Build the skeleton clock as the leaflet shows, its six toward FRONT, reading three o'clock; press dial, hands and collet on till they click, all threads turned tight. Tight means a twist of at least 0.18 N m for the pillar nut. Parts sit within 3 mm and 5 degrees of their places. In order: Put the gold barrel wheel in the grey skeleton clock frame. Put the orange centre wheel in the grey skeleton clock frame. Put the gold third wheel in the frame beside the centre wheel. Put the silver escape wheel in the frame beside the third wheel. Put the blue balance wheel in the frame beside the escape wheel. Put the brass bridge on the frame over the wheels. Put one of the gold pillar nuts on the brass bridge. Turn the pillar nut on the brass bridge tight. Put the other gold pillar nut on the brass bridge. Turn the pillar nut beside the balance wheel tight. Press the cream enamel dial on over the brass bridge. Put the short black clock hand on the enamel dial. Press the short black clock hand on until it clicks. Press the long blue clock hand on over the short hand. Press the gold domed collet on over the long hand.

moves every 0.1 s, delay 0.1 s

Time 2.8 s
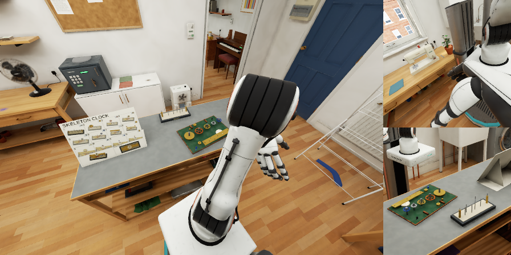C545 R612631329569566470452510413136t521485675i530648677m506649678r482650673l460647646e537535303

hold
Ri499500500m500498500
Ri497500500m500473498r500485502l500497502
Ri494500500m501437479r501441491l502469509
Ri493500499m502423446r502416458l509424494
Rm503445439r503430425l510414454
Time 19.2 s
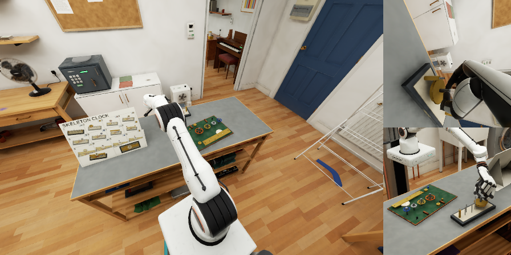C546 R456675478556579526459500591000t524551654i526580656m509564589r486560580l469560573e484583349

R500504499
R500504499
R500504499
R500504499
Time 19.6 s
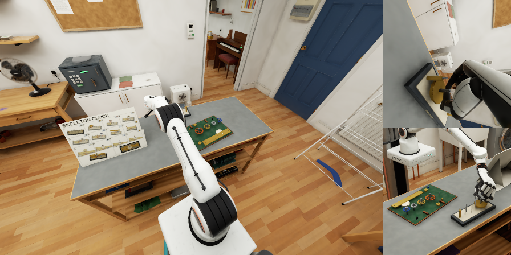C546 R456677478556579526459500591000t524551654i526579656m509564589r486560580l469560573e484584349

R501505499
R501504499
hold
R501499499
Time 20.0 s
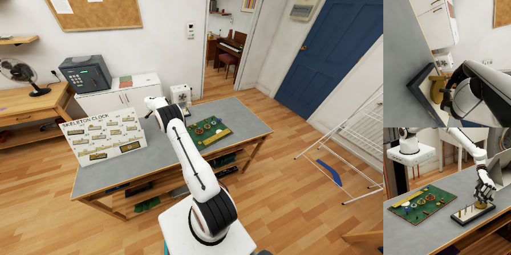C546 R456679478556579526459500591000t524551654i526579656m509564589r486560580l469560573e484585350

hold
R500499499
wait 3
Rt501503499i500497499
R501498499t500501500i500499500
Rt500499500i500501500
Rt500499500
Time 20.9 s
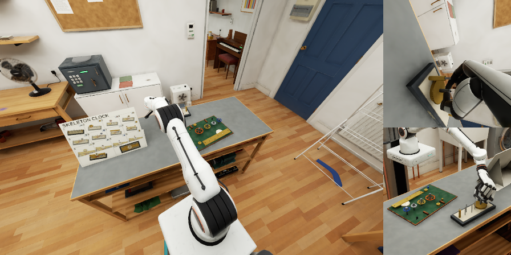C546 R456679478556579526459500591000t524551654i526580657m509564589r486560580l469560573e484584350

Rt500498499i500502499
Rt500498500i500502500
Rt500496500i499504500
Ri499504500m500499502r500499501l500499501
Rt500499500i499504500m500499508r500500505l501497504
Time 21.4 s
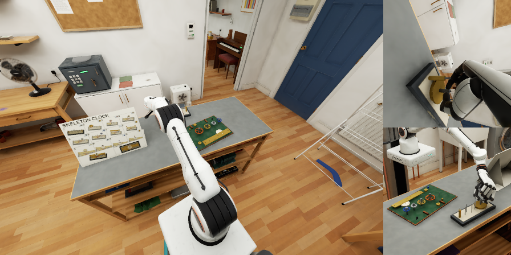C546 R456679478556579526459500591005t524547654i525584657m509564589r486560580l469560573e484585350

R500498499m500499508r500498505l500498504
R500490499t500499500i499503500m500500509r500498510l501498507
R501480499i500502500m500500503
R504470498498500500500m500500503r500499506l500500504
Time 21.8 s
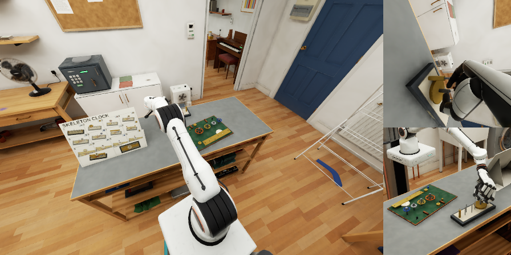C546 R456676478556579526459500591008t524546654i525588657m509562599r486558588l469556579e484583349

R508464495494501499500m500500503r500500503l500500502
R520464488488501499500r500500503l500500502
R534469479481501499500m500500503l501500502
R546479473475500502500m500500503l501500502
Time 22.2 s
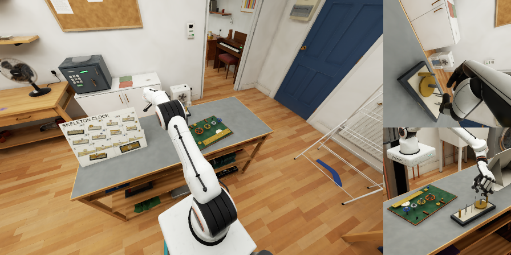C546 R462662474558580516459512590009t524545654i525589657m509562602r486557593l469556583e490575347

R550489469473498505500
R553496467473495510500m500500502l500499501
R554500465476494516500l500499501
R557502464482493520500
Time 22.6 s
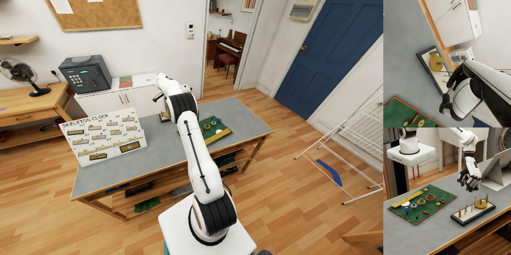C546 R482659459550586489451539578009t524545654i525589657m509562605r486557594l470556584e504567347

R557504463488493523500
R553505464496494523500
R551506465502496521500
R548509465506498518500
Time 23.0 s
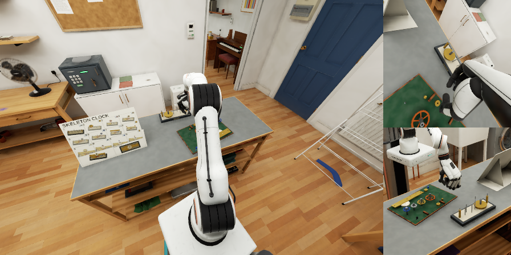C546 R503661444523596483431528567009t524545654i525589657m509562605r486557594l469555585e522554338

R546515465508500515500
R538521470508501511500
R527524478507502507500
R517524486505501504500
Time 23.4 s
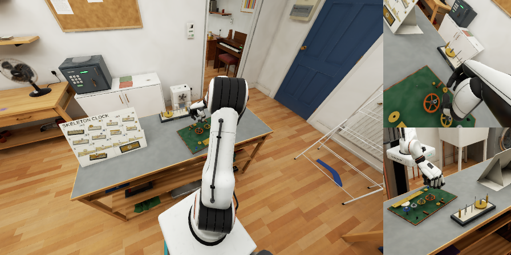C545 R519668432503600496427505568009t524545654i525589657m509562605r486557594l469555585e532547330

R509520492503501502500
R503513496
R501505497500500500500
hold
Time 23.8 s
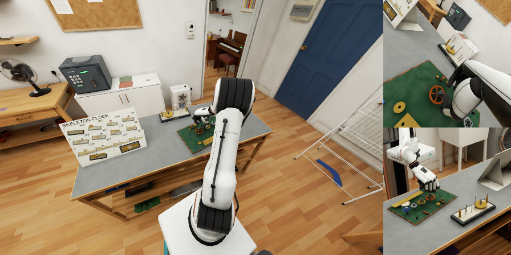C546 R522676429500600500428500569009t524545654i525589657m509562605r486557594l469555585e534548331

hold
hold
hold
R499499499
hold
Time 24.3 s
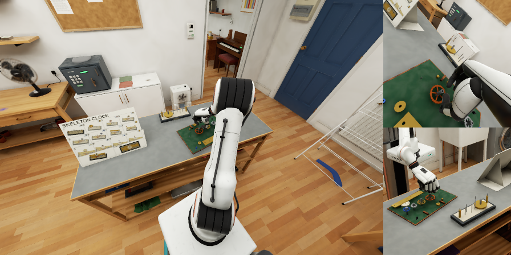C546 R522676429500600500428500569009t524545654i525589657m509562605r486557594l469555585e534548331

R499499499
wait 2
R498502498
R496507497
R496512497
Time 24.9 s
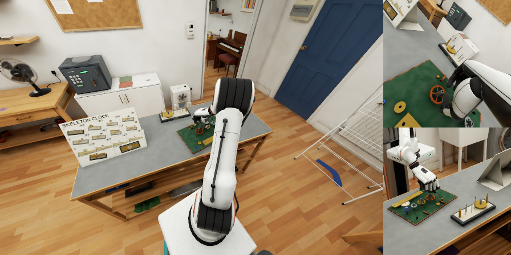C545 R521677429500600500428500569009t524545654i525589657m509562605r486557594l469555585e534549331

R498514498
R499512498
R499509498
hold
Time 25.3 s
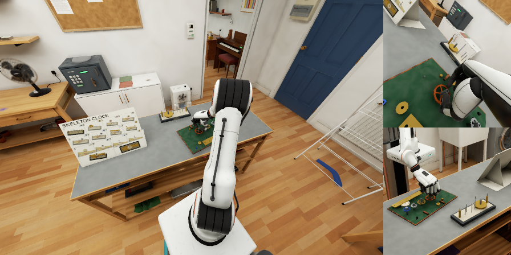C546 R521683429500600500428500569009t524545654i525589657m509562605r486557594l469555585e534551334

hold
R500499499
hold
Rt500502501i500497500
Rt500505501i500495500
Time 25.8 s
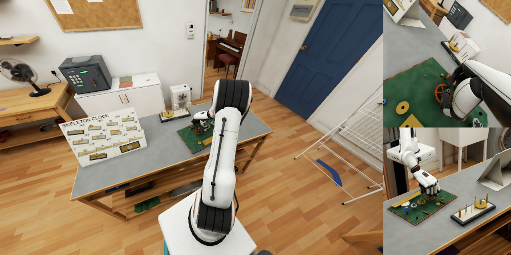C546 R520683429500600500428500569009t524545654i525589657m509562605r486557594l469555585e534551334

Rt500504500i500495500
Rt500504500i500495500
Ri501495500
Rt501503500i501495500
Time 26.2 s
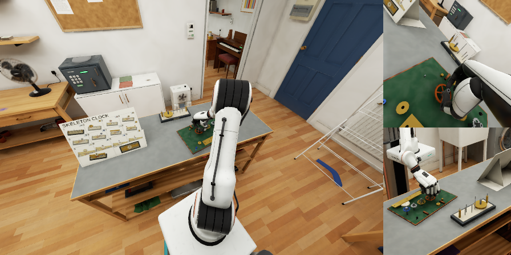C546 R520683429500600500428500569001t524550655i525583657m509562605r486557594l469555585e534551334

Rt501503500i501494500
Rt500500499i500499499
Rt500502498i500497498m500500498r500500497l501501498
Rt501505497i501496497m500499495r500500496l501501496
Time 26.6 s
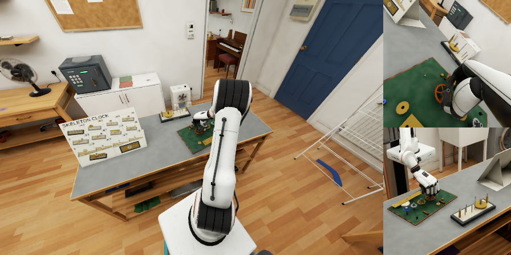C546 R520683429500600500428500569000t524550655i526580657m509562605r486557594l469555585e534551334

Rr500500496
Rt501506498i501495498m500500495r500500496l501501496
Rt500505498m500500495r500500496l501501496
Rr500500496
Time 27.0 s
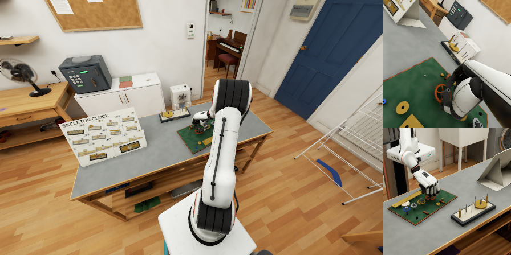C546 R520683429500600500428500569000t525551654i526580657m509562599r486557589l470557580e534551334

Rm500500496r499501496l500501497
Rm500500496r499501496l500501497
hold
R500497499i501495497m500501496r500501496l500501497
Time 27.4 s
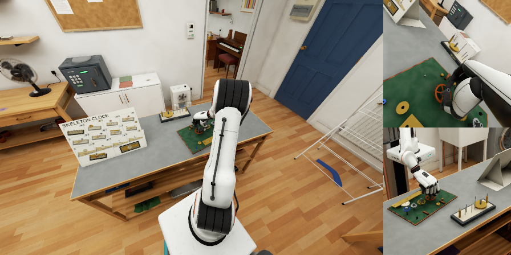C546 R520683429500600500428500569000t524551654i526580657m509562593r486558584l470558575e534551334

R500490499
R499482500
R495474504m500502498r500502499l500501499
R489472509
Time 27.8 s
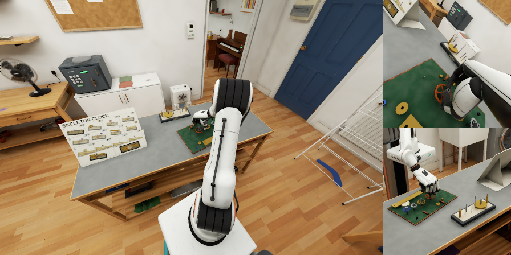C545 R520678429500600500428500569000t524551654i526579656m509563590r486559581l469559573e533548331

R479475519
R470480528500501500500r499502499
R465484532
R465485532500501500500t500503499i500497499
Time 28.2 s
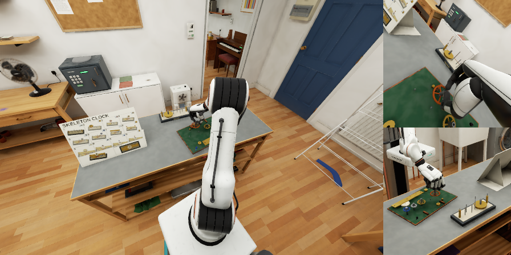C546 R510669439500600500428500570000t525555653i527575654m509564589r486561580l469560572e528550334

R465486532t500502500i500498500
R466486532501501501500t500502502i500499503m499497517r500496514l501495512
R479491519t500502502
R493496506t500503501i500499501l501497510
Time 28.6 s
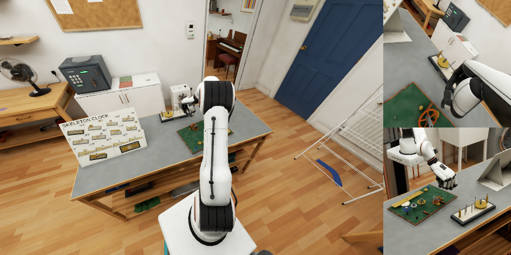C546 R495663453500600498429501570000t525556654i527575657m509561598r486558587l469556579e523556340

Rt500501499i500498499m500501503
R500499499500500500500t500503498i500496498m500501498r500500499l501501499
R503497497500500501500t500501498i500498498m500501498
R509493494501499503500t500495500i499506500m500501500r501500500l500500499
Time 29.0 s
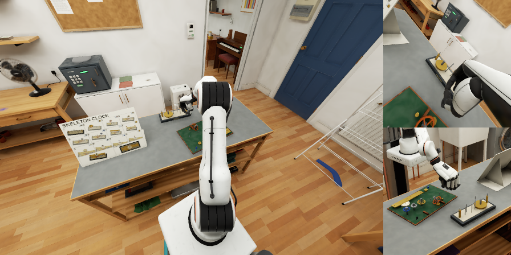C546 R495663453500600498429501570000t524557654i527574657m509562604r486557593l470556584e523555340

R520497488503499508500t500489502i498513500m500500502r500500501l500500501
R528509483504498514500t500489502i498513500r500500502
R533518481505497520500t500493500
R536522481505496525500
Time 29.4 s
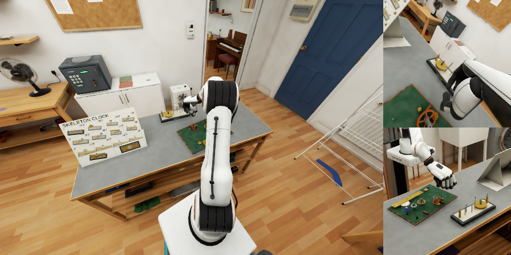C545 R503664448485599503428487568006t524546656i525587656m509562605r486557594l470556584e532554339

R535523482505497525500
R532522484505498521500
R525520486503498516500
R517518490501498510500
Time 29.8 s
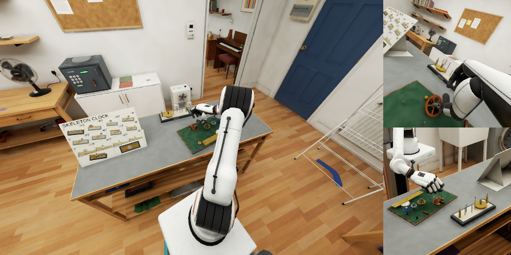C546 R515673442454588511434458563009t524545655i525588656m509562605r486557594l470556584e546565345

R508513494500499505500
hold
R501501498
hold
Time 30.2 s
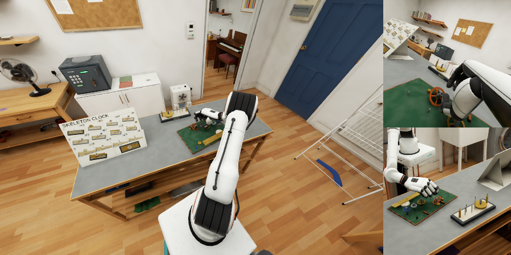C546 R518677440448585511437453562009t524545655i525588656m509562605r486557594l470556584e549568347

hold
R497503497
R494507497
R492512497499501500500
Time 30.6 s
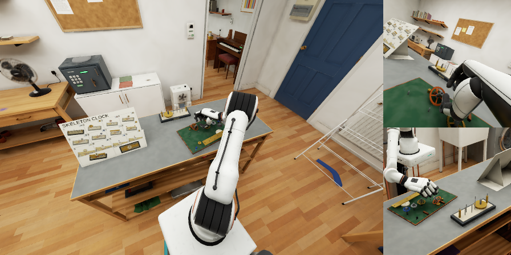C546 R518678439448585510436454562009t524545655i525588656m509562605r486557594l470556584e549569347

R492513498
R492512499
R494508499
R496504499
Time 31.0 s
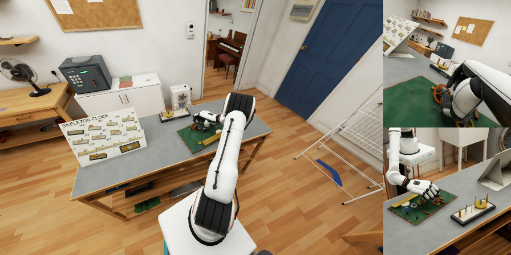C546 R515684439448585510437454563009t524545655i525588656m509562605r486557594l470556584e548571349

R499500499500501500500
hold
hold
Rt500507500i500496500
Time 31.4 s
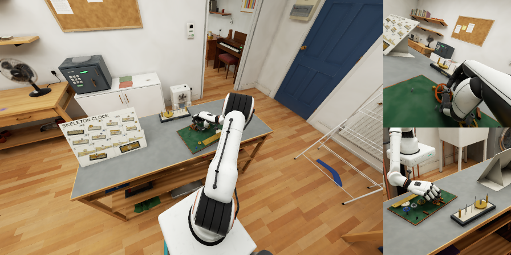C546 R514684439448585510438454563009t524545655i525588656m509562605r486557594l470556584e548571349

hold
Ri500495500
Ri500495500
Rt500502500i500495500
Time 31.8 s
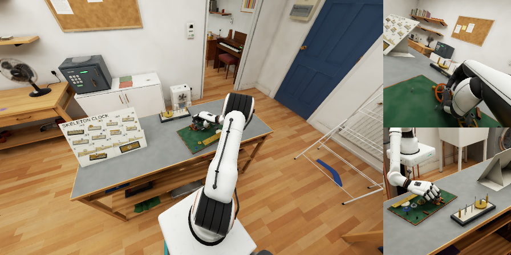C546 R514684439448585510438454563000t524552655i525584657m509562605r486557594l470556584e548571349

Rt500498500i501495500
Rt500500499i500499499r500500499
Rt501503498i501498498m500500497r500500496l501500497
Rt501505497i500497497m500500495l501501496
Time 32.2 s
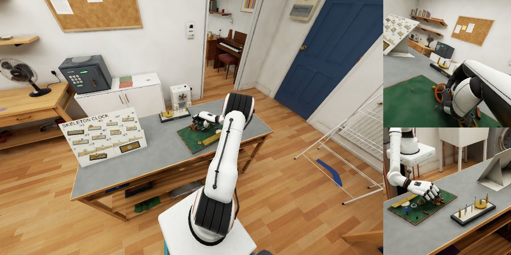C546 R514684439448585510438454563000t524551655i526581656m509562604r486557593l470556584e548571349

Rr500500496
Rt500505498i500496498m500500495r500500496l501501496
Rt500504499m500500496r500500496
Rm500500496r500501496l500501497
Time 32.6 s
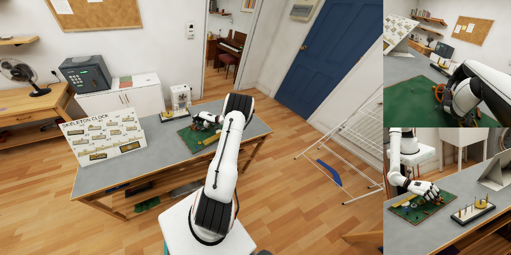C546 R514684439448585510438454563000t524552654i526581656m509562598r486557587l470557579e548571349

Ri501496499m500500496r500501496l500501497
Rm500500496r500501496l500501497
Rm500500496r500501496l500501497
Rm500501496r499501497l500501497
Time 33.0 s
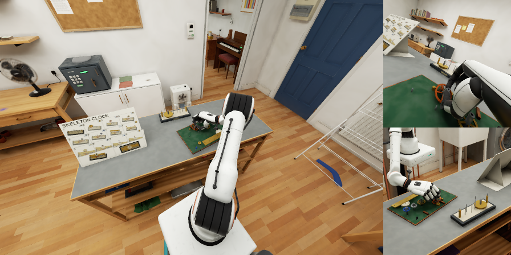C546 R514684439448585510438454563000t524552654i526581656m509562593r486558583l470558575e548571349

R499494499
R499486499i500495498m500502498r499502498
R497477501
R493472505500500499500
